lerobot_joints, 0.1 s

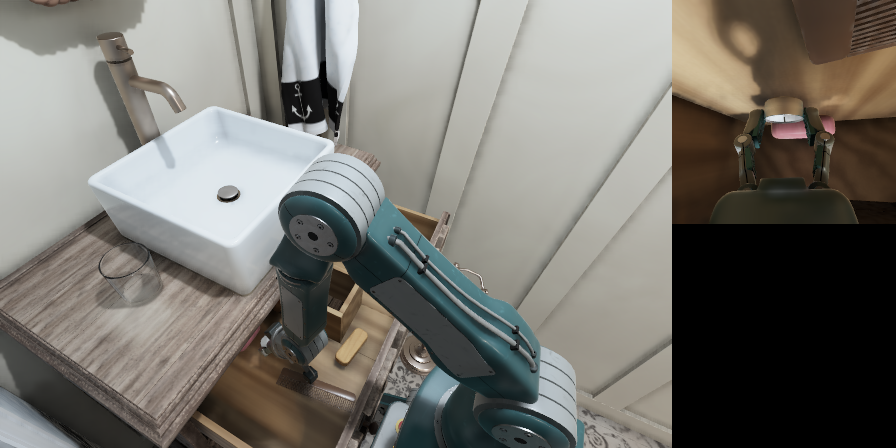R joints -5 46 132 16 -34 -2, 478 11 20, 59 -10 -80, 15 99 -1, 37. Camera 159 283 803, 34 -62 -70, -87 -50 2
{"j1.pos": -5.1, "j2.pos": 45.5, "j3.pos": 131.7, "j4.pos": 15.6, "j5.pos": -34.0, "j6.pos": -2.2, "grip.pos": 52}

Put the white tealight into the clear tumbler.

{"j1.pos": -5.5, "j2.pos": 43.8, "j3.pos": 133.2, "j4.pos": 16.1, "j5.pos": -33.7, "j6.pos": -2.4, "grip.pos": 39}
